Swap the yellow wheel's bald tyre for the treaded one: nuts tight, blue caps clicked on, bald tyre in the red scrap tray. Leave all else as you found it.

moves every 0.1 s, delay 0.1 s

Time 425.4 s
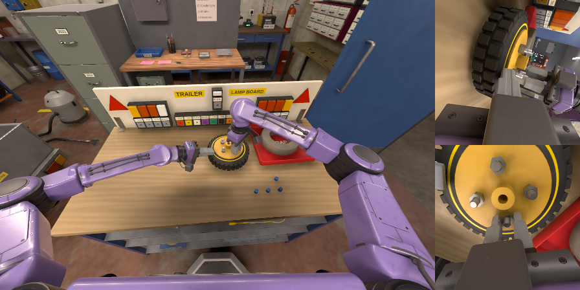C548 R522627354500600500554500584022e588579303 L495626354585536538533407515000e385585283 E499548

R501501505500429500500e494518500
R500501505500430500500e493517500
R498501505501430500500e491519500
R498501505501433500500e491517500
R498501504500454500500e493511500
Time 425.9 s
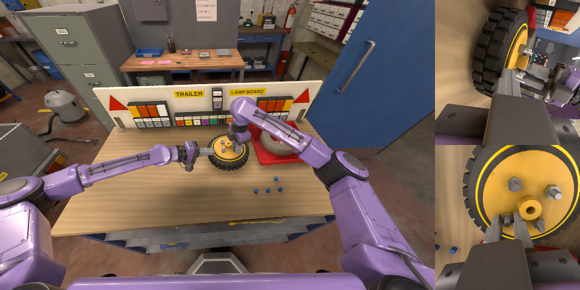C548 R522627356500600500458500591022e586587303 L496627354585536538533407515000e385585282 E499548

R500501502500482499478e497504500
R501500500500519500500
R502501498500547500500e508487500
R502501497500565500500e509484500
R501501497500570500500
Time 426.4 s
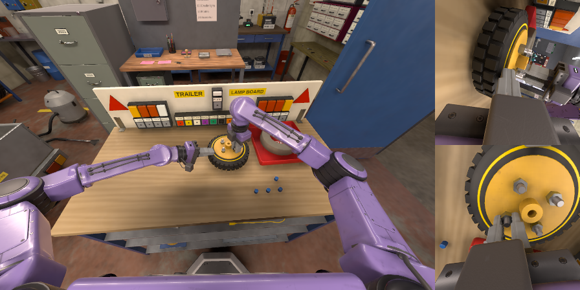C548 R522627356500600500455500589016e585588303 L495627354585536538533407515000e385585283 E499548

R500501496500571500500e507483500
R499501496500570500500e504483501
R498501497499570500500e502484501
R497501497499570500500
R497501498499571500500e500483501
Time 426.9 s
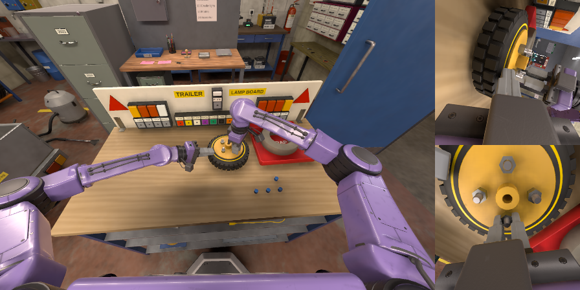C548 R522627354500600500560500580016e588581304 L495627354585536538533407515000e385585283 E499548

R496501498500571500500
R496501499500570500500e498484501
R496501500500570500500e498482500
R496501501500570500500e495482501
R496501502500569500500e494482501
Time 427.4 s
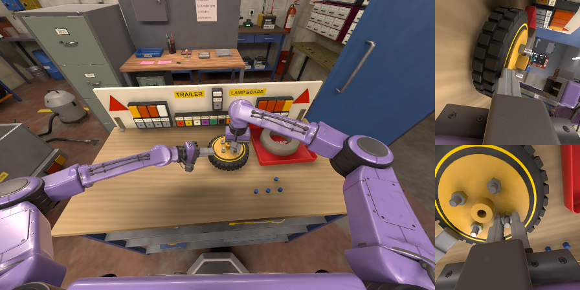C548 R520627353500600500600500492016e588572304 L496627354585536538533407515000e385586282 E499548

R497501503500560500500e494485501
R497501503500547501500
R498501502500529501500
hold
hold
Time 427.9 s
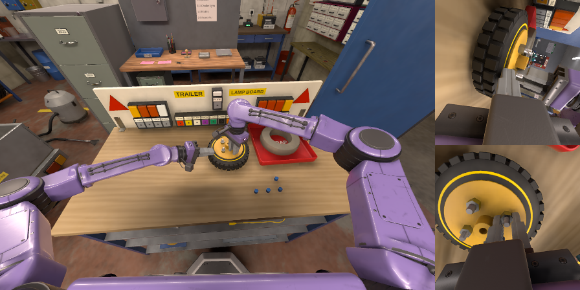C548 R519627354500600500560500420017e586566304 L496627354585536538533407515000e385585283 E499548

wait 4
R501501502
hold
hold
R501501502500501500510
R501501502500501500503
R500496502
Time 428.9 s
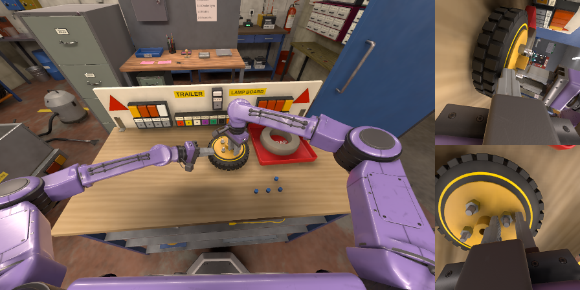C548 R519627354500600500558500419027e586565304 L496627354585536538533407515000e385585283 E499548

R500486502
R500475501e500489498
R501468499e501486497
R504469492e507485494
R511474480e517484490
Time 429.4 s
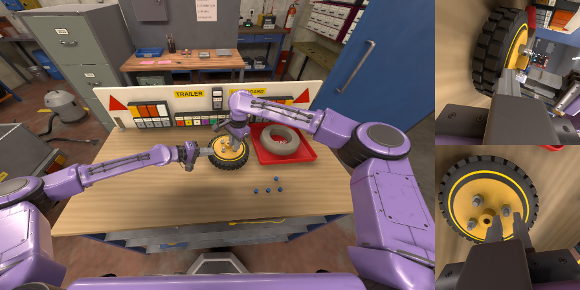C548 R519618354500600500558501418020e586562303 L496627354585536538533407515000e385585283 E499548

R520484463e532487483
R528492448499501500500e544491475
R532498439499502500504e549495469
R534502435e549499465
R532511438e545505465
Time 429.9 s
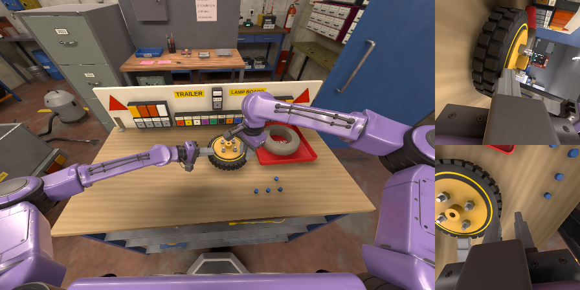C548 R530612333499600501557501418024e601556294 L495626354585536538533407515000e385585282 E499548

R529526443e538513468
R522544457499500499504e528521477
R512558475e515527491
R505559490e504526501
R501549498e499522505
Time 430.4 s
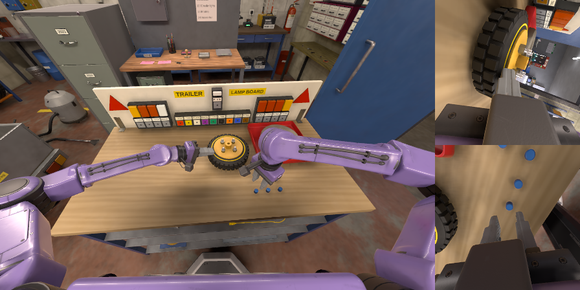C548 R540628313500600501556501417028e617563282 L495627354585536538533407515000e385585283 E499548

R500535500
R500524501
R500516501
R500509501
hold
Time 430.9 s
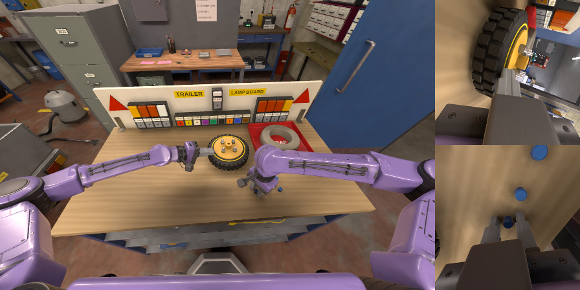C548 R540642313500600500557500418028e617570284 L496627354585536538533407515000e385585282 E499548

hold
hold
R500500501500500500472
hold
hold
hold
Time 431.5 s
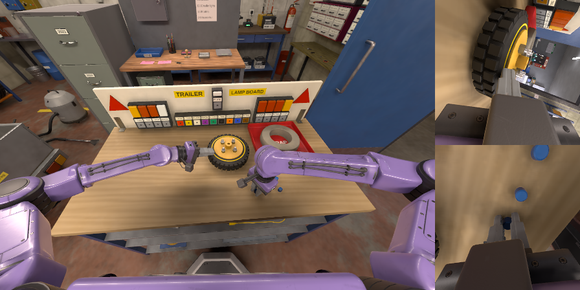C548 R540642313500600500557500418015e617570284 L496627354585536538533407515000e385585283 E499548

R500494501
R500482501
R500465501e503486495
R500449502e502479494
R494440508499500500500e495474500
R486440519e485470509
